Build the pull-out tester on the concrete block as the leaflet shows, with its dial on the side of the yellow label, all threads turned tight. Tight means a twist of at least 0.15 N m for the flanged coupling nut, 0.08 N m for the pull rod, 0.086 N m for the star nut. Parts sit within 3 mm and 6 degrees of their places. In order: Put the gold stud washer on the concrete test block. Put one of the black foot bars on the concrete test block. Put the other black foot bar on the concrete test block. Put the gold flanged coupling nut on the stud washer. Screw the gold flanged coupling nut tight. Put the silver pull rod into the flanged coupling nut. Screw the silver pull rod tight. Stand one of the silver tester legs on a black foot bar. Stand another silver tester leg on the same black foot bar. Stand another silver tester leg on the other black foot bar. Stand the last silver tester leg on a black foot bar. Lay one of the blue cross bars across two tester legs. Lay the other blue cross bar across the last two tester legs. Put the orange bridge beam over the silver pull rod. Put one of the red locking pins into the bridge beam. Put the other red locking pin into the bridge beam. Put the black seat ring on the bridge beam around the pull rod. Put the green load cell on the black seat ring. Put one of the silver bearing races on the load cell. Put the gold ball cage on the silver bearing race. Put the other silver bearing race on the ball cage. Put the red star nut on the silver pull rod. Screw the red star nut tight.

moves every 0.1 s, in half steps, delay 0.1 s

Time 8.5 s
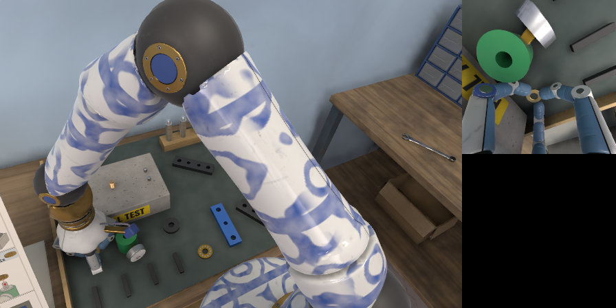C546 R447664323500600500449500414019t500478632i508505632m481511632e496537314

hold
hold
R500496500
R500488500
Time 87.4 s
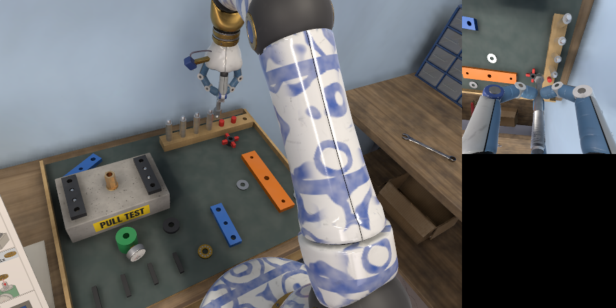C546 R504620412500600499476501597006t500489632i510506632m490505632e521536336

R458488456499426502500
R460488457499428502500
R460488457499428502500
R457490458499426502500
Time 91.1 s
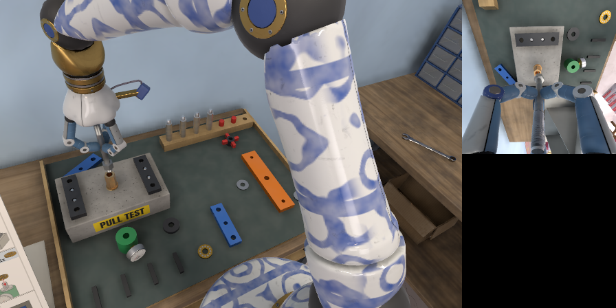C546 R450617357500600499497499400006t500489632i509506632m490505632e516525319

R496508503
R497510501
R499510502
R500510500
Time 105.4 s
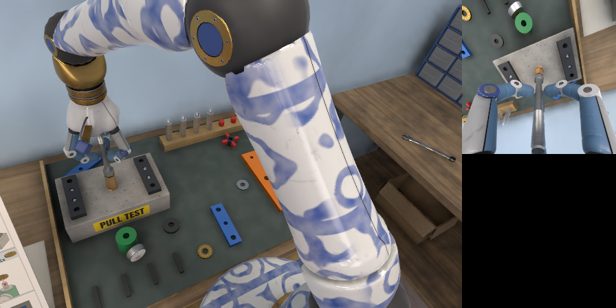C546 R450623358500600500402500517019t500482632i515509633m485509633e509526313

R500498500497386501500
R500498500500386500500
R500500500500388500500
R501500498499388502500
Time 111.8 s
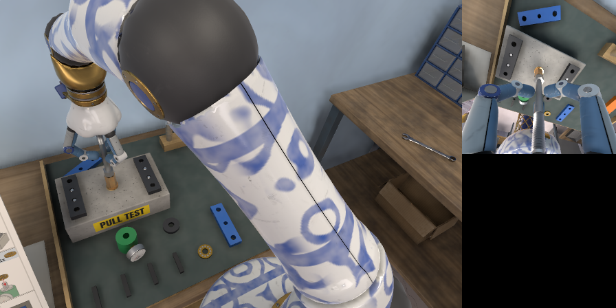C546 R450623358500600500587500548018t500484632i515509632m485509632e498529301

R501500498497394501500
R500500500497394501500
R499500502499396502500
R500500500499396502500e511498513
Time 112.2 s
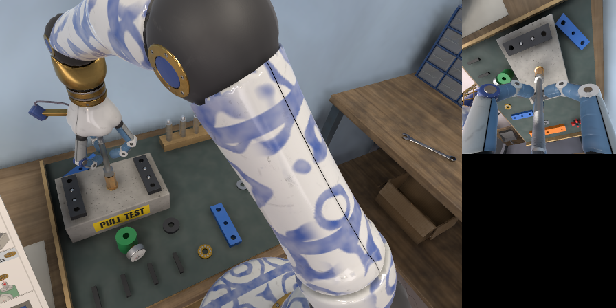C546 R450623357500600500528500596019t500483632i515509632m485509633e502527305

R500498500499394502500
R500498500500394500500
R500500500500394500500
R500500500498394499500
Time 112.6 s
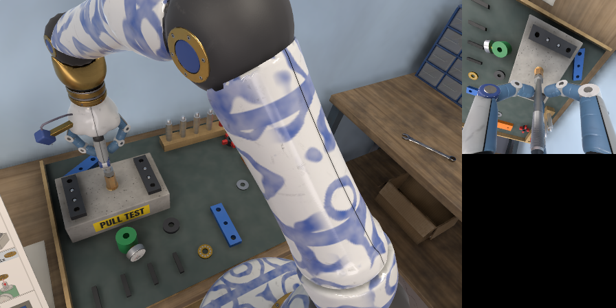C546 R450623357500600500444500583019t500483632i515509632m485509633e505527309

R500500500497394501500
R500500500497394501500
R500498500499394502500
R500498500500394500500
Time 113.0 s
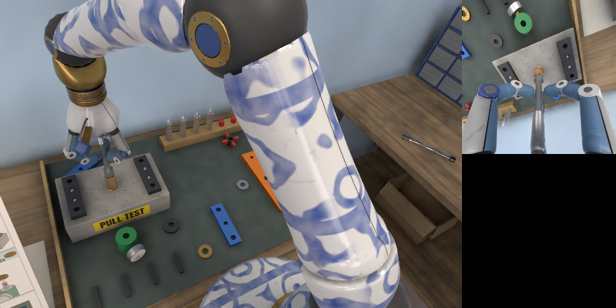C546 R450623357500600500402500519019t500483632i515509632m485509633e508527313

R501500498500394500500
R500500500499396502500
R500500500499396502500
R500500500500394500500
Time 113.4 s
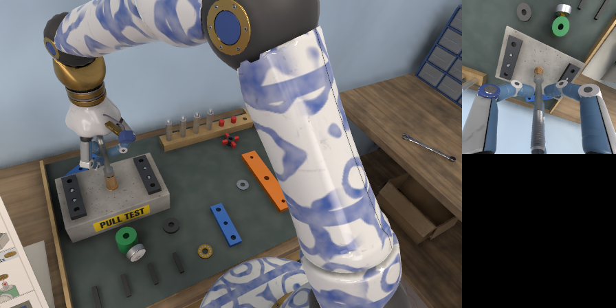C546 R450623358500600500417500445019t500483632i515509632m485509633e512527317

R500500500500394500500
R500498500497394501500
R500500500497394501500e510504515
R500500500500394500500
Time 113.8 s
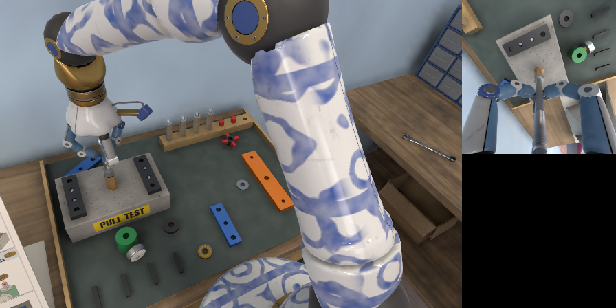C546 R450623358500600500471500404019t500483632i515509632m485509633e514527320

R499500497500394500500
R502498501499394502500
R502500501499402502500
R500500500499438502500
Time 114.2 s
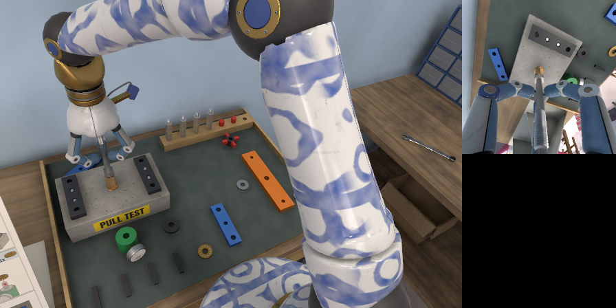C546 R450623358500600500547500412019t500483632i515509632m485509633e516528324

hold
hold
R501500498500500500500
hold
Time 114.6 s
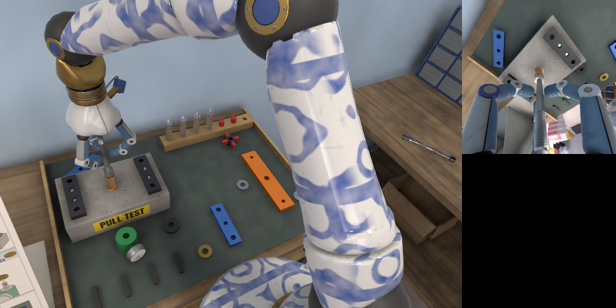C546 R450623358500600499569500428019t500483632i515509632m485509633e517529326

Rt500502500i498499500m502499500
R500498500500502500500t500504500i496498500m504498500
R500498500500506500500t500504501m504497500
R500500500500510500500t500504501i496497500m504497500
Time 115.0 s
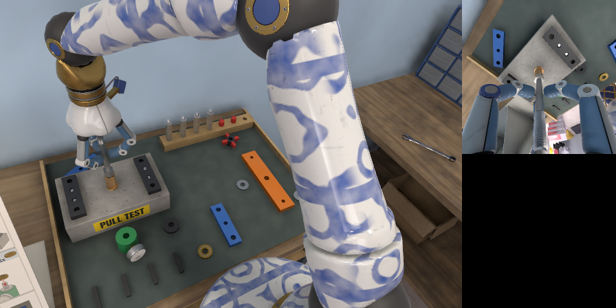C546 R450623357500600499569500427013t500486632i513508632m487508633e517529325

R500500500500514500500t500504500i496497500m504497500
R500500500500530500500t500502500i501500500m505498500
R500500500501552498500t500502498i497499498m503499498
R500502500501578498500t500505496i492496494m507496494
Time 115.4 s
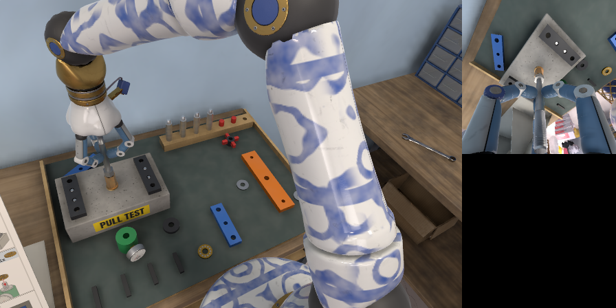C546 R450623357500600499559500419008t500488633i512506633m490506634e517529325

R502502501501600498500t500508493i487493490m510493490
R502500501500610500500t500509494i487493490m510493491
R500498500503612499500
R500498500503612499500t500508495
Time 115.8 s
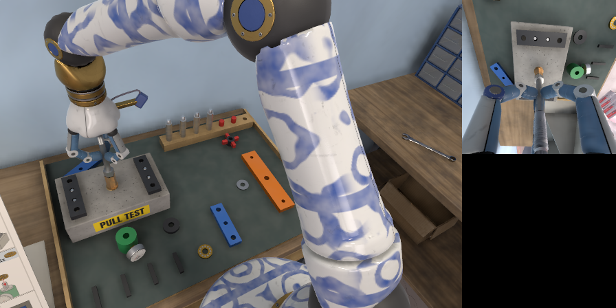C546 R450623358500600499485499401006t500489632i511506632m491506632e513527320

R500498500501612498500i488494491
R500498500500612500500
R501498498500612500500
R501498498500612500500
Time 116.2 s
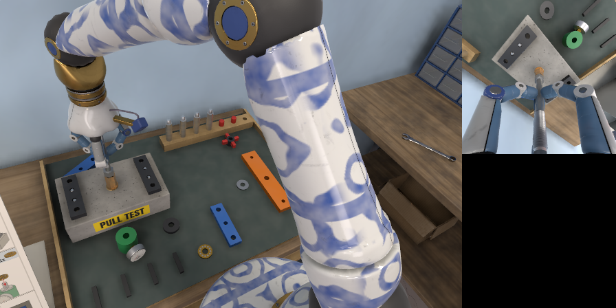C546 R450624358500600500423500436006t500489632i511506632m491506632e511527317

R500498500501612498500
R500498500501612498500
R498498499501612498500
R498498499501612498500
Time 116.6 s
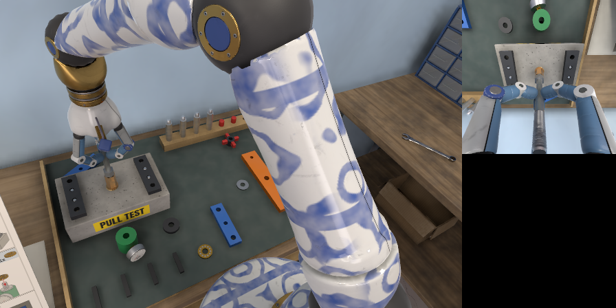C546 R450624358500600500401500513006t500489632i511505632m491505632e508527313

R498498499503612499500
R498498499502612501500e482500474
R498498499502612501500
R498498499501612498500
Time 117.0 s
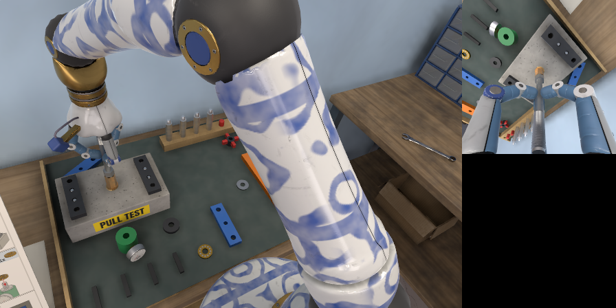C546 R450624358500600500443500582006t500489632i511505632m491505632e505527309

R498498499501614498500
R497500501501612498500
R497498501503612499500
R499498502503612499500t500508494m510492491
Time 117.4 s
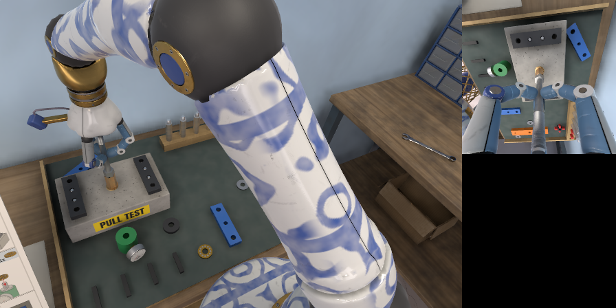C546 R450624357500600499522500598006t500489632i510506632m491505632e501528304

R499498502502612501500
R499500502500612500500
R499500502501612498500
R499498502501612498500
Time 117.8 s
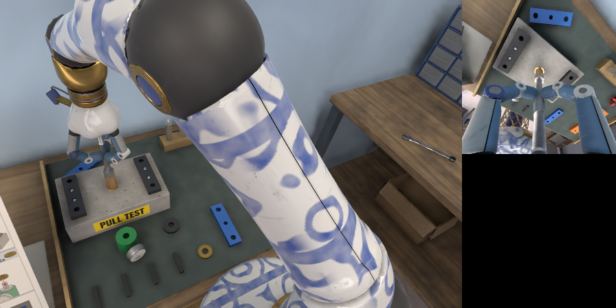C546 R450624357500600499591500541006t500489632i510506632m491505632e497529299

R499498502501614498500
R499500502501614498500
R501498503501604498500e477516476
R501498503501566498500
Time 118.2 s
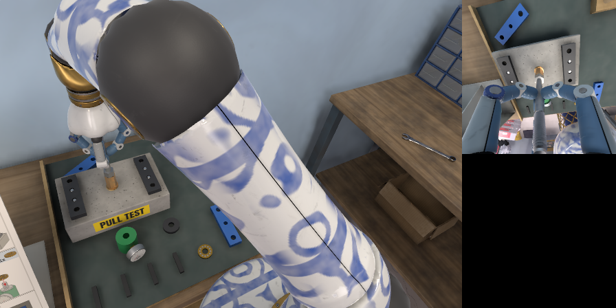C546 R450624357500600499595500470006t500489632i510506632m491505632e494531296

hold
R501498503500504500500
hold
R502498501500498500500t500506496i491495494m508494494
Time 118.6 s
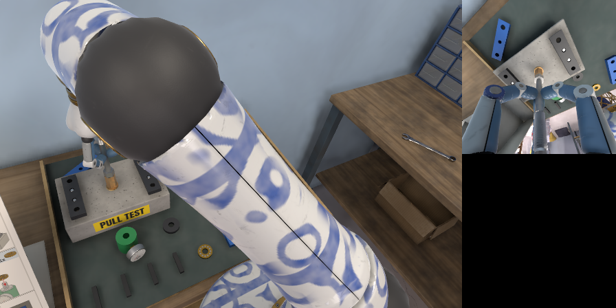C546 R450624357500600499582500443006t500489632i510506632m491505632e492533294

R502498501500494500500t500502499i497498498m503498498
R501498503500488500500t500499500i501500500m499500500
R501500503500474500500t500499500i501501500m499501500
R502500501500456500500t500498499i502501499m499501499
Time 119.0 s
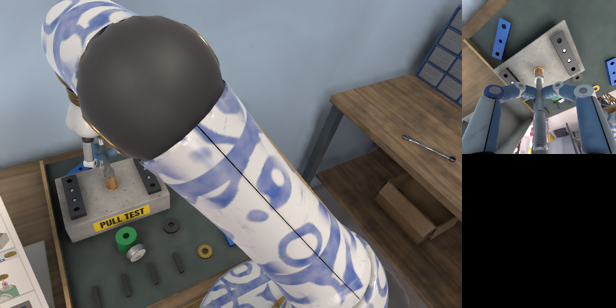C546 R450624357500600500585500448009t500488632i511507632m489506633e492532295

R502500501500428500500t500497499m499501499
R502500501499402502500t500496500i503502500m497502500
R500500500499390502500i502501500
R500498500499388502500
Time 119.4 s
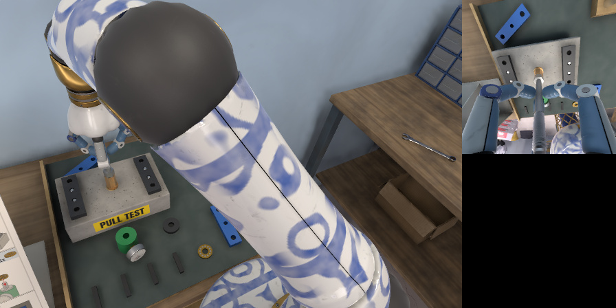C546 R450624358500600500600500504015t500484632i514508632m487507632e496530298

R500498500500386500500i501500500
R500500500500386500500t500499500i501500501
R500500500497388501500
R500500500497388501500m499501500
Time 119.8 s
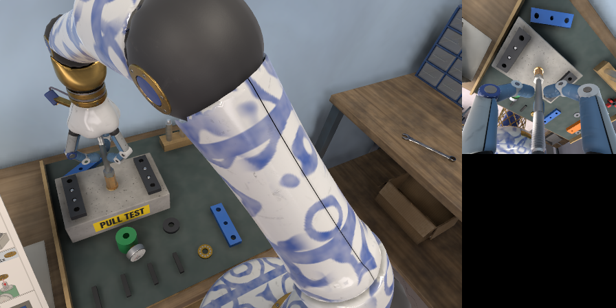C546 R450624358500600500564500577017t500483632i515508632m486508633e500528303

R500498500499388502500
R501498498499388502500
R500500500499388502500
R500500500498388499500
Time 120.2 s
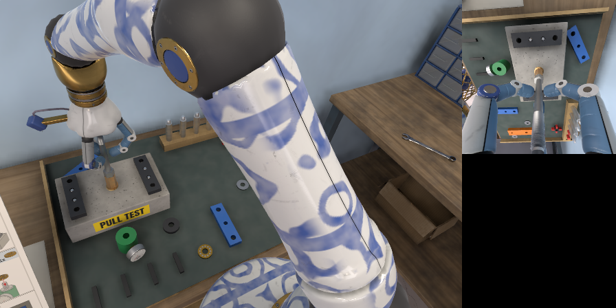C546 R450624357500600500487500599019t500483632i515508633m485509633e504527307

R500500500498388499500
R500498500499388502500
R500498500499388502500e511498513
R500500500499388502500
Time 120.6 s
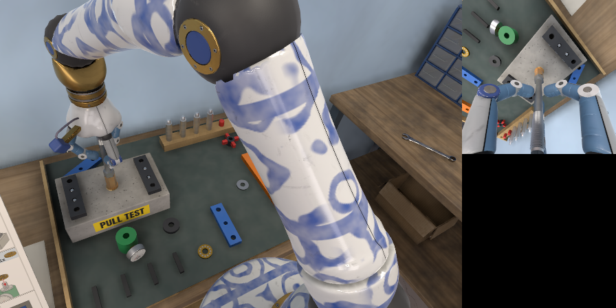C546 R450624358500600500425500566019t500483632i515508633m485509633e506527310

R498500499498388499500
R500500500498388499500
R500500500499388502500
R501500498499394502500
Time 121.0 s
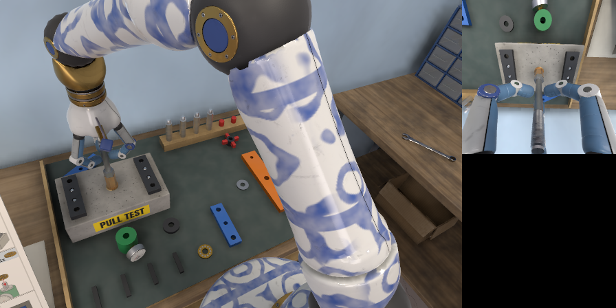C546 R450624358500600500402500479019t500483632i515508633m485509633e510527315

R500498500500432500500
hold
R500500500
hold
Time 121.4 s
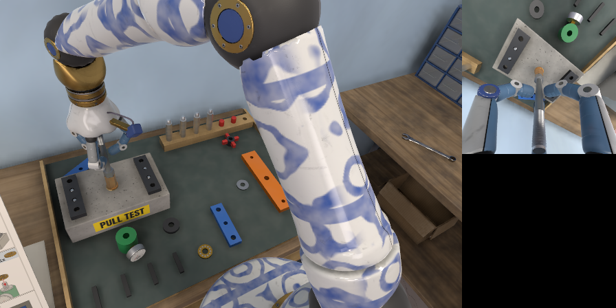C546 R450624358500600500419500442019t500483632i515508633m485509633e511527316

Rt500502501i497499500m502498500
R500500500500502500500t500505501i495498500m504497500
R500500500500504500500m504497500
R500498500500508500500t500505500i496497500m505498500
R500498500500516500500t500500499i500499500m505498500
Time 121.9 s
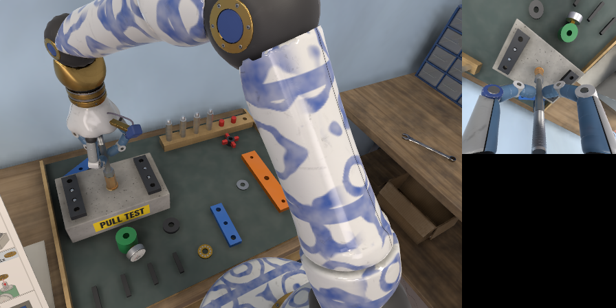C546 R450624358500600500417500444010t500487633i511507633m488506633e511527316

R500500500500532500500i500500499m505498500
R500500500500550500500t500504497i494497496m504497497
R501500498500574500500t500512493i485492489m511493489
R503500499500592500500t500517488i479488481m518489481
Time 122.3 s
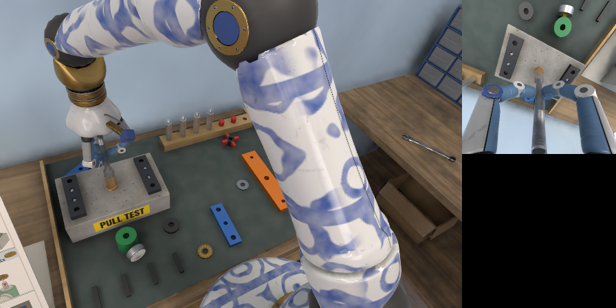C546 R450624358500600500405500470007t500487632i511506632m491506633e509527315

R501498498501600498500t500517487i478488480m520487479
R500498500501602498500
R500498500502602501500
R500498500502602501500i479487480
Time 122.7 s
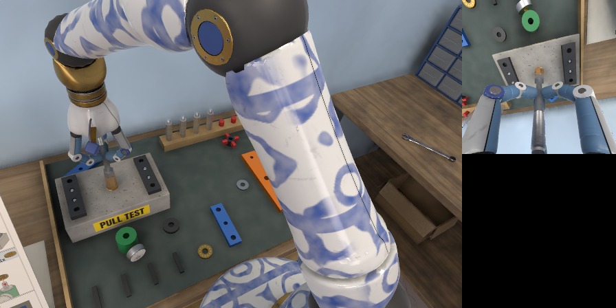C546 R450624358500600500409500542006t500489632i510506632m491506632e507527311

R500498500501602498500
R500498500501598498500
R498498499500576500500
R498498499500552500500
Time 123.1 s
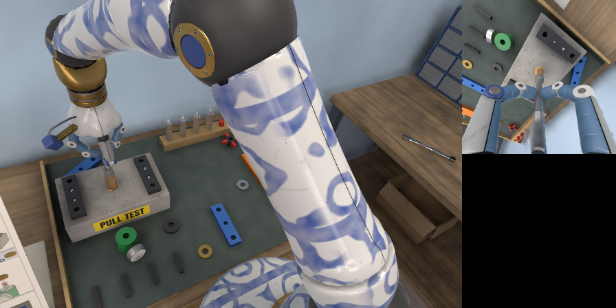C546 R450624358500600500453500588006t500489632i510506632m491506632e505527309

R498498499501540498500
R498498499501536498500
R500498500500536500500
R500498500500536500500
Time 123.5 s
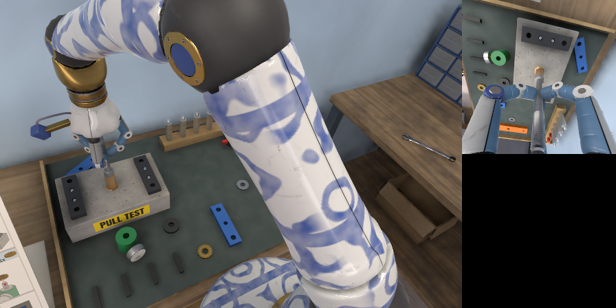C546 R450624358500600499489501599006t500489632i510506632m491506632e503527307

R498498499500536500500
R498498499500538500500t500515489i481488483m518487481e489502487
R498498499501538498500t500517487i479487480m520486478
R498498499501536498500
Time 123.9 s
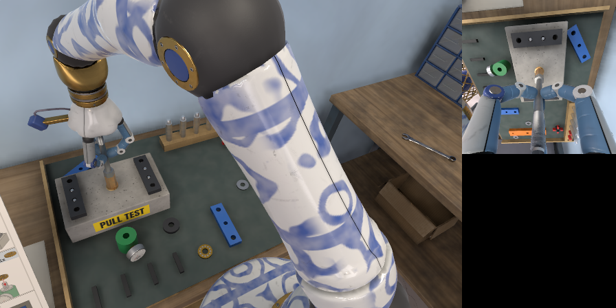C546 R450624358500600499513501599006t500489632i510506632m491506632e502527305

R498498499500536500500
R497498501500538500500
R497498501501538498500
R497498501503536499500
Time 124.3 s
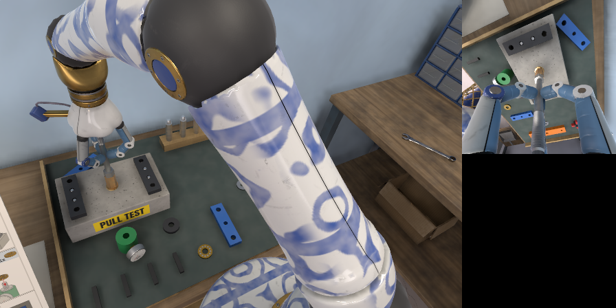C546 R450624357500600499543501590006t500489632i510505632m492506632e500528303

R497498501502528501500
R497498501500518500500
R497498501500512500500
R497498501500512500500
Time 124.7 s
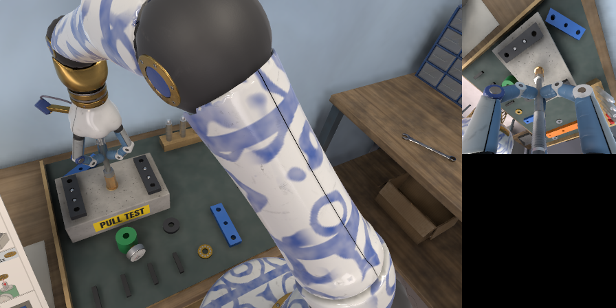C546 R450624357500600500558500582006t500489632i511505632m492507632e500528302

R497498501500512500500
R497498501500512500500i477489480m518484478
R497500501500512500500
R497500501500512500500
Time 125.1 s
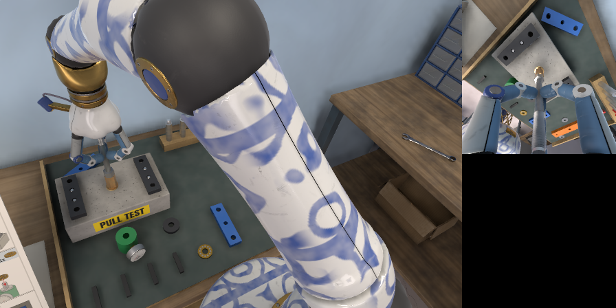C546 R450624357500600500566500575006t500489632i511504632m493507632e499528302

R499498502500512500500
R500500500500496500500i477490480m518482478
R500500500500492500500
hold
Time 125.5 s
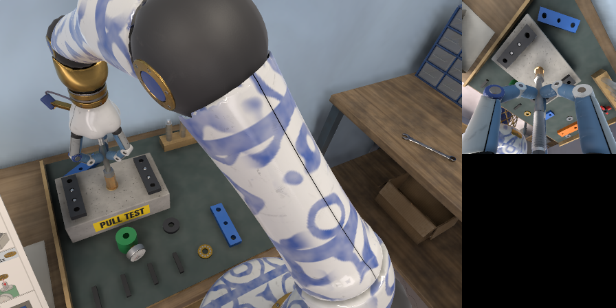C546 R450624357499600500567500574006t500489632i511504632m493507632e499528302

hold
hold
R500500500500508500500
R500500500500514500500i477491480m517482477
R500500500500512500500
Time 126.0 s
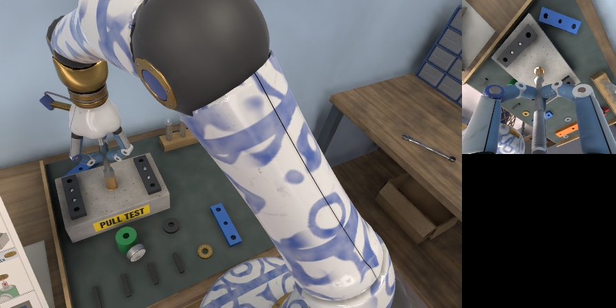C546 R450624357499600500570500572006t500489632i511504632m493507632e499528301

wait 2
Rt500513491i481492486m515487483
R500498500t500504497i493497496m505494495
Rt500499500i500500501m499500500
R500496500t500499500i501501500m499501500
Rt500498500i502501500m498501500
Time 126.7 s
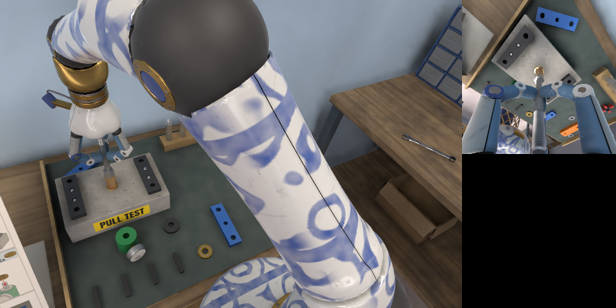C546 R450624357499600500572500569008t500487633i512504633m492508633e499528301

R500496500t500498499i502501499m498501499
R500494500t500494499i504503499m494503499
R500488500t500491500i507506500m490504500
R500470500
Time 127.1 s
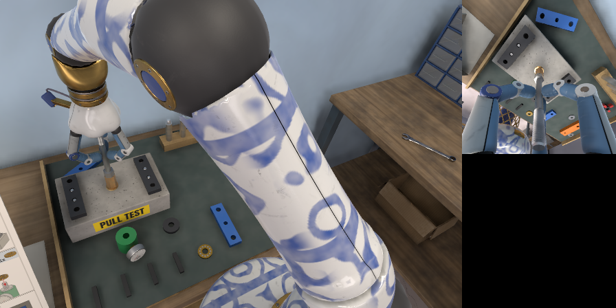C546 R450623357499600500572500569014t500484632i514506632m489509632e499528301

R500448500
R499424502m497500500
R500410504
R506406517
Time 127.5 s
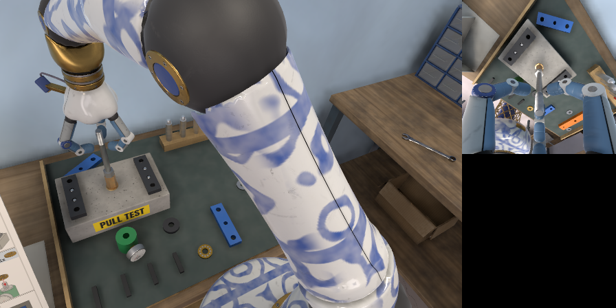C546 R450610357499600500572500569030t500477633i520511633m480512632e504524300

R517414535
R529436560499502497500
R536460580499504497500
R542486590498506499500
